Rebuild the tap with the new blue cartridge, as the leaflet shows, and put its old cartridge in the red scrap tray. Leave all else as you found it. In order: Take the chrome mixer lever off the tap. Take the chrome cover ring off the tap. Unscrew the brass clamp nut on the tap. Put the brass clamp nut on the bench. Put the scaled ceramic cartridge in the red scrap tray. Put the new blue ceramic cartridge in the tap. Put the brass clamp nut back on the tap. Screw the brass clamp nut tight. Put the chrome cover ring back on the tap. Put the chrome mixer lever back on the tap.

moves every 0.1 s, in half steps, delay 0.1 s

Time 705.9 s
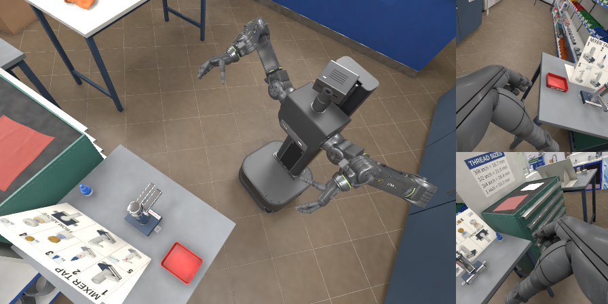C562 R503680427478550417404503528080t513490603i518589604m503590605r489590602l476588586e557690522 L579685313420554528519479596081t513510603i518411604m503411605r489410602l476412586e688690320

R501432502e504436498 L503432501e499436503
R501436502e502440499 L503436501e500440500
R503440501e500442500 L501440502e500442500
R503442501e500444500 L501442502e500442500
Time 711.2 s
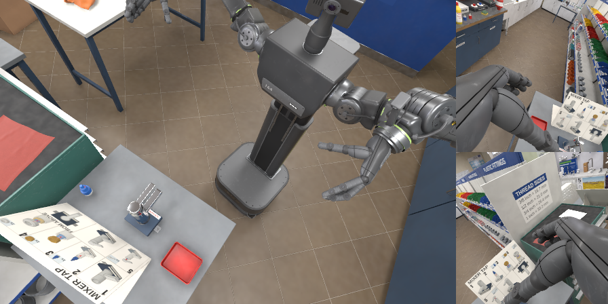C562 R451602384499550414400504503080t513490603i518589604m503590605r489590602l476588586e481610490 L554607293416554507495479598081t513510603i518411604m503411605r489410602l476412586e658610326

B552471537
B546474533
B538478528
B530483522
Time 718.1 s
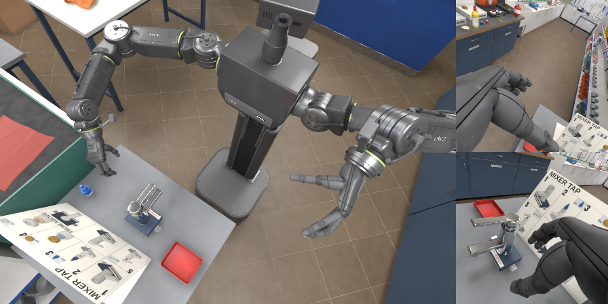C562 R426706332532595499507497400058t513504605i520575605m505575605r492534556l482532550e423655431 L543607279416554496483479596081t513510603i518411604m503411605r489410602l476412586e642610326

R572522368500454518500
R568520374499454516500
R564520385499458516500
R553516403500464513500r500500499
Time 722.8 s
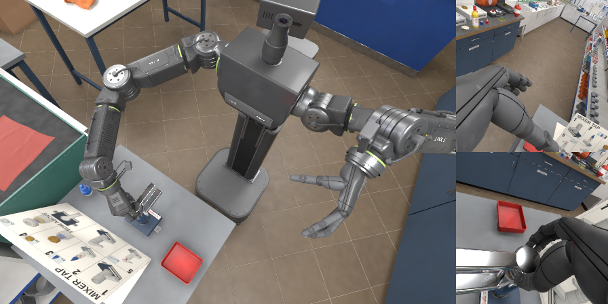C562 R441720306519598508540500408036t513514604i520562605m504562605r492534552l483533548e429664396 L543607279416554497483479596081t513510603i518411604m503411605r489410602l476412586e642610326

Ri497479494r500500498l500500498
Rt504539485r500500498l500500498
hold
Rr500500498l500501498
hold
R501496502
R501492502r500501499l500501499
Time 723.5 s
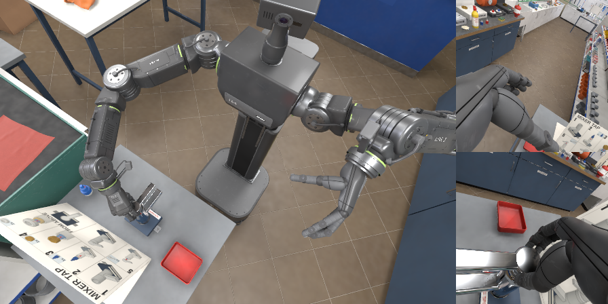C562 R441720306519598508540500408036t512513604i519562605m504562605r492534549l482534544e429664395 L543607279416554497483479596081t513510603i518411604m503411605r489410602l476412586e642610326

R499488503
R499480503498502501500
R499464503498504501500
R500444504498508501500r500501499l500501499
R500424509500516500500e485458519
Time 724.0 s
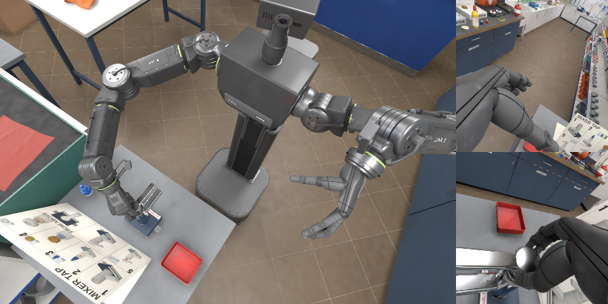C562 R441716306519598507538500408036t513513604i519562605m504561605r492535548l482535543e428662397 L543607279416554497483479596081t513510603i518411604m503411605r489410602l476412586e642610326

R499408516500526500500e479446535
R495418531499538498500
R493446550499546498500
R489502570501548497500
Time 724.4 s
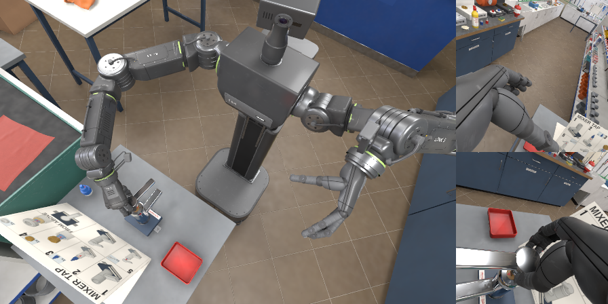C562 R440704309520598504522499402036t513513604i519562605m504561605r492535547l482535543e424654404 L543607279416554497483479596081t513510603i518411604m503411605r489410602l476412586e642610326

R487554584502546499500
R486594587502542499500
R488616586500538500500
R487626584499534498500e501532566
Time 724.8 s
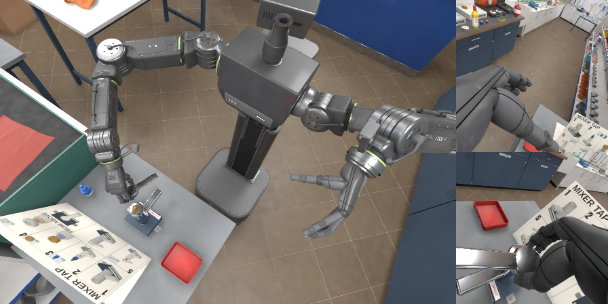C562 R438715322520598500498500400036t513513604i519562605m504561605r492535547l482535543e423656418 L543607280416554497483479596081t513510603i518411604m503411605r489410602l476412586e642610326

R489628583499532498500e504534558
R489630583499532498500t503539485r499501500e507538552
R489630583500532500500
R490628580500530500500
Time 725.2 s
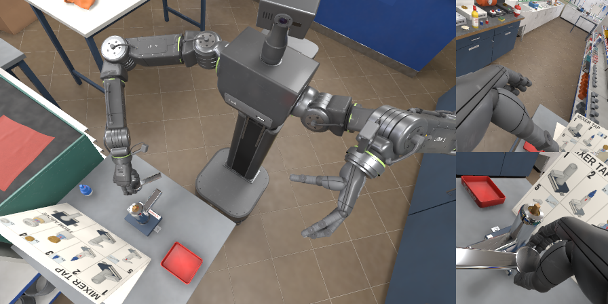C562 R436735334521598495481500402036t513513604i519562605m504561605r491536547l482535542e423662427 L543607279416554497483479596081t513510603i518411604m503411605r489410602l476412586e642610326

R490624576500530500500
R492614562500528500500
R495600545500524500500
R499578525
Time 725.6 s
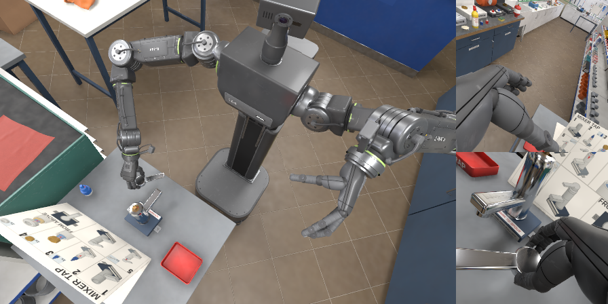C562 R434753344520598493466500406036t512513604i519562605m504561605r491536547l482535542e426671432 L543607280416554497483479596081t513510603i518411604m503411605r489410602l476412586e642610326

R500556513
R503532505
hold
hold
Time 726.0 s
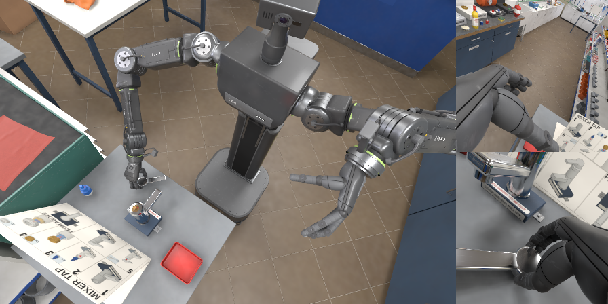C562 R434760345520598492463500407036t512513604i519562605m504561605r491536547l482535542e428675432 L543607279416554497483479596081t513510603i518411604m503411605r489410602l476412586e642610326

hold
R501502502
hold
Rt501531491i499484496m501486495
Rt500511499i500495499m501495499
Rt500499500i500501500m500501500
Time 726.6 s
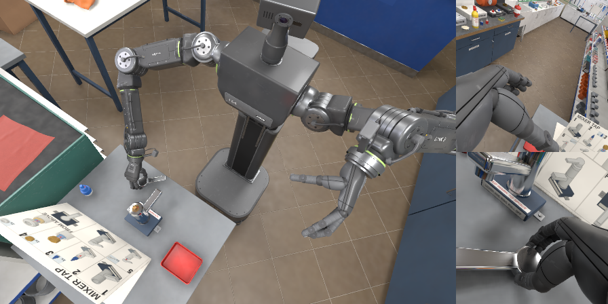C562 R434760345520598492463499407036t512513604i520562605m504562605r491536547l482535542e428675432 L543607280416554497483479596081t513510603i518411604m503411605r489410602l476412586e642610326

Rt500499500i499501500
Rt500499500i499502500m499501500
Rt500499500i500502500m500502500
Rt500495499i500505500m500506500r500499501l500499501
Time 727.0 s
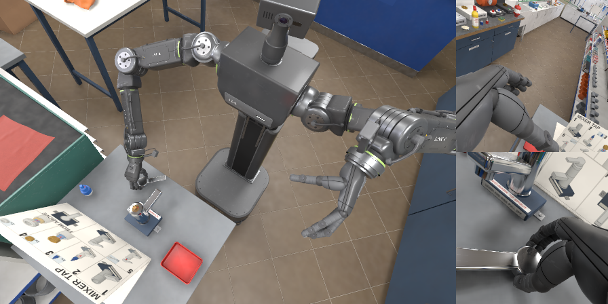C562 R434760345520598492463500407042t512510605i519565605m504564605r491536547l482535543e428675432 L543607279416554497483479596081t513510603i518411604m503411605r489410602l476412586e642610326

R501500502t500491499i500510500m501513500r500500503
Rt500490500i500512500m501518500r500499505l501498504
Rt500494500m502517499r500499503l500499503
Rm502512499r501498504l501499505
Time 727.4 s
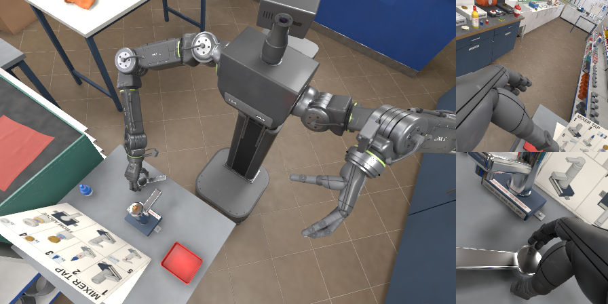C562 R434761345520598492463500407065t512501604i519577606m505581605r491535551l482533546e428675432 L543607280416554497483479596081t513510603i518411604m503411605r489410602l476412586e642610326

Rm501505499
R501496502m500495501l501500503
R501478502m499492501r500500502
R501456502500502500500i501500500l500500501
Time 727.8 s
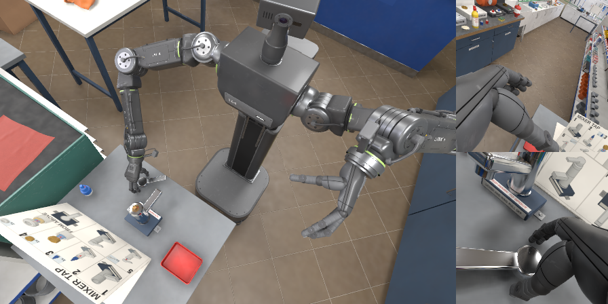C562 R434760345520598492463500407066t512500604i519578605m506581605r492533554l482533550e428675432 L543607279416554497483479596081t513510603i518411604m503411605r489410602l476412586e642610326

R501426497t500501501
R503400492501504502500
R506380480
R509370467501504502500e485448501
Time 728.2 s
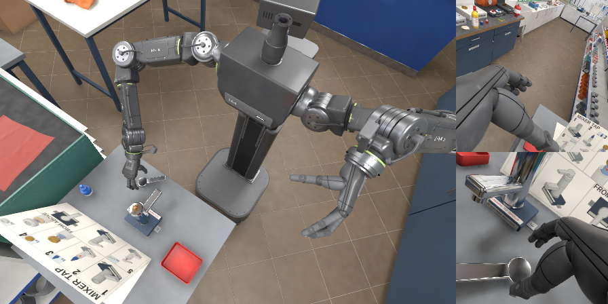C562 R434744343519598492461500408064t512501605i520578606m505578605r492534555l482533550e426669435 L543607280416554497483479596081t513510603i518411604m503411605r489410602l476412586e642610326

R511370450e484454481
R514374433501504502500
R518382418
R519388406501504502500
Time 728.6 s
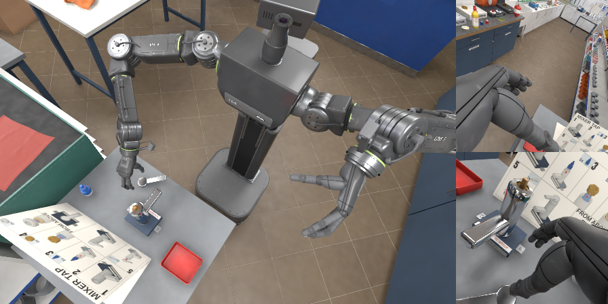C562 R436725333517598492459500409064t512501605i520578606m505578605r492534555l482533550e424663431 L543607280416554497483479596081t513510603i518411604m503411605r489410602l476412586e642610326

R520394399
R520400395501504502500
R521426392501506502500
R521458392e513494389
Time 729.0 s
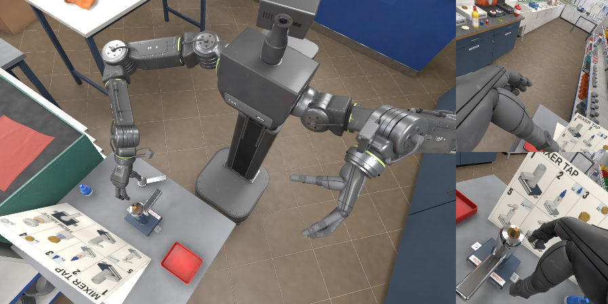C562 R439712316517598492457500410064t512501605i520578606m505578605r492534555l482533550e423661416 L543607279416554496483479596081t513510603i518411604m503411605r489410602l476412586e642610326

R518508413499506503500
R512548443499506503500
R507570472
R503572492
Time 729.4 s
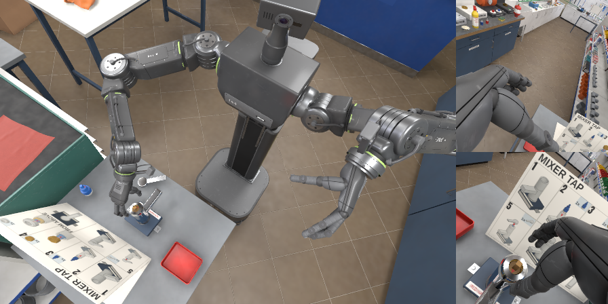C562 R441718306516598492455500411064t512501605i520578606m505578605r492534555l482533550e426663405 L543607279416554497483479596081t513510603i518411604m503411605r489410602l476412586e642610326

R502562499
R501550502
R501534502
hold
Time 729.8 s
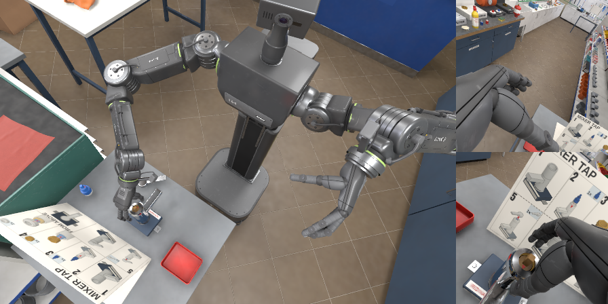C562 R441725306516598492454500411064t512501605i520578606m505578605r492534555l482533550e427667403 L543607279416554497483479596081t513510603i518411604m503411605r489410602l476412586e642610326

hold
hold
hold
hold
Rt500502500i500496500m500495500
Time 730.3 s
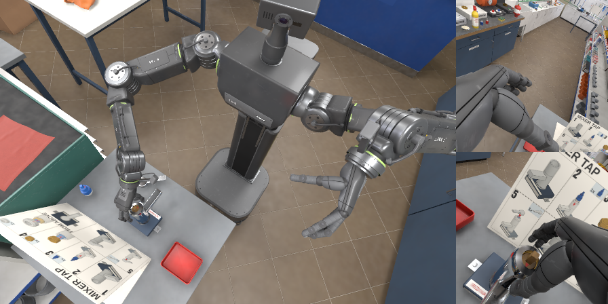C562 R441726306516598492454500411064t512501605i520578606m505578605r492534555l482533550e427668403 L543607279416554497483479596081t513510603i518411604m503411605r489410602l476412586e642610326

hold
Ri500496500m500495500
Rt500502500i500496500m500495500
Ri500496500m500495500
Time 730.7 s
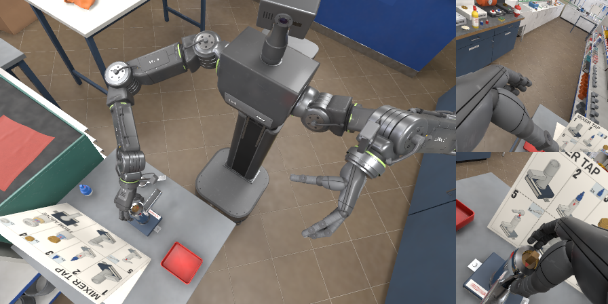C562 R441726306516598492454500411055t512504605i520572605m505571605r492534555l482533550e427668404 L543607279416554497483479596081t513510603i518411604m503411605r489410602l476412586e642610326

Rt500502500i500495500m500495500
Rt500502500i500496500m500495500
Rt500502500i500495500m500495500
Rt500502500i500495500m500495500
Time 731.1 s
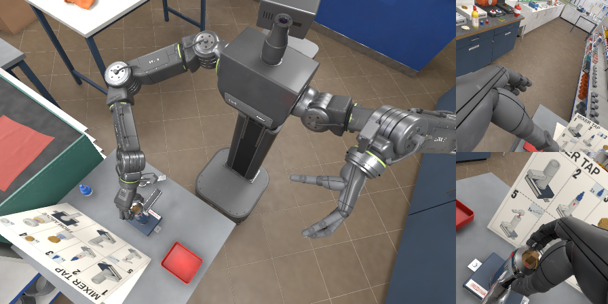C562 R441726306516598492454500411047t512506605i520566606m505566606r492534555l482533550e427668404 L543607279416554497483479596081t513510603i518411604m503411605r489410602l476412586e642610326

Rt500503500i500495500m501500500
Ri499500500m500501500
Rt500499500i499499500m500499500
Rt501513499i499491499m500490498r500500499l500500499
Rt502529494i499483496m500484495r500500497l500500498
Rt503539488i498478494m499479492
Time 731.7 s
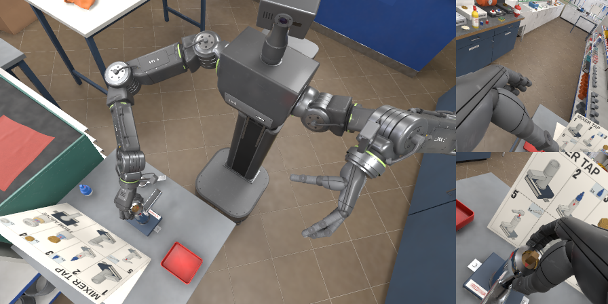C562 R441726306515598492454499411044t512508605i520565606m505565606r492534555l482533550e427668403 L543607279416554497483479596081t513510603i518411604m503411605r489410602l476412586e642610326

Rt504538489r500500497l501500498
Rt504540487i497477494m499478492l501500498
Rr500500498
Rr500500498l500500498
hold
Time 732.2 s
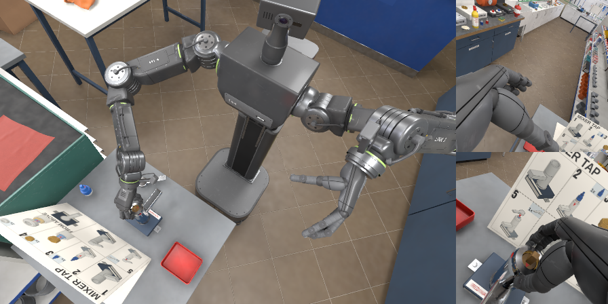C562 R441726306516598492455500411042t512510605i520564605m504564605r492533550l482533545e427668403 L543607279416554497483479596081t513510603i518411604m503411605r489410602l476412586e642610326

Rr499500498l500500498
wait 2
R500496504r500501499l500501499
R500492504
R499486503
R499480503
R500466504
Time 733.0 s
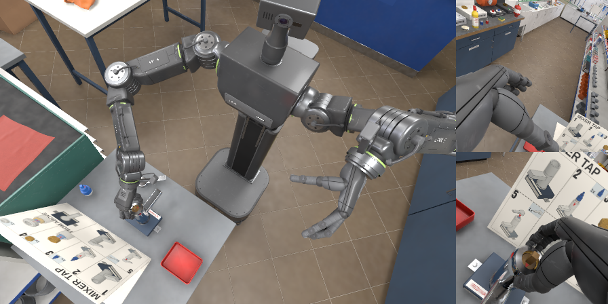C562 R441725306516598492454500411042t512510605i520564606m504564605r492534548l482534544e427667404 L543607279416554497483479596081t513510603i518411604m503411605r489410602l476412586e642610326

R502456504r500501499l500501499
R501442502
R505428502e491464500
R520420506
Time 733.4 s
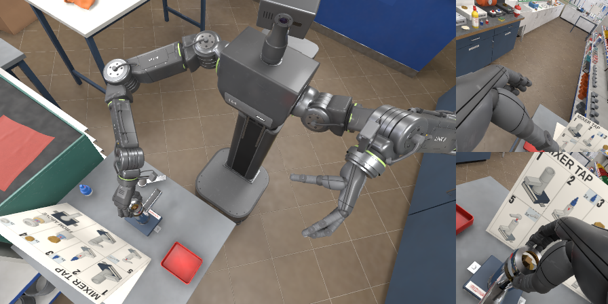C562 R441718306515598491454499411042t512509605i520564606m504563605r492535547l482535543e426664404 L543607279416554497483479596081t513510603i518411604m503411605r489410602l476412586e642610326

R541424511
R568470516
R586526521
R595574521
